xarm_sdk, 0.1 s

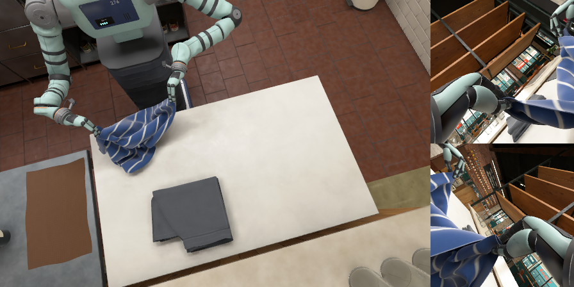R 508 -168 1061, 54 42 -73, 39 64 66, 0, tips 13 32 106, 18 42 105, 4 41 105. L 440 143 1044, 70 -28 -66, -61 24 -75, 0, tips 14 -35 105, 18 -42 105, 4 -38 105. Base. Camera 930 231 1943, -28 4 -96, 25 97 -4
right.set_servo_cartesian([507.5, -168.0, 1061.1, 137.8, 10.6, 139.3])
right.set_gripper_position(0)
right.move_thumb(13.2, 31.7, 105.5)
right.move_index(17.9, 41.6, 105.3)
right.move_middle(4.3, 40.5, 105.4)
left.set_servo_cartesian([440.2, 143.2, 1044.0, -131.0, -0.1, -112.1])
left.set_gripper_position(0)
left.move_thumb(13.6, -35.3, 104.7)
left.move_index(18.4, -42.0, 105.5)
left.move_middle(3.9, -37.9, 104.6)
base.move(0.0, 0.0, 0.0)

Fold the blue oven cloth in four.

right.set_servo_cartesian([500.2, -168.9, 1079.6, 137.9, 7.8, 131.9])
right.move_thumb(17.6, 68.8, 84.7)
right.move_index(14.7, 17.6, 91.6)
right.move_middle(4.1, 29.4, 98.4)
left.set_servo_cartesian([450.2, 153.8, 1067.2, -133.7, -0.1, -111.5])
left.move_thumb(17.2, -69.3, 84.6)
left.move_index(14.8, -17.8, 91.7)
left.move_middle(4.4, -27.6, 98.1)
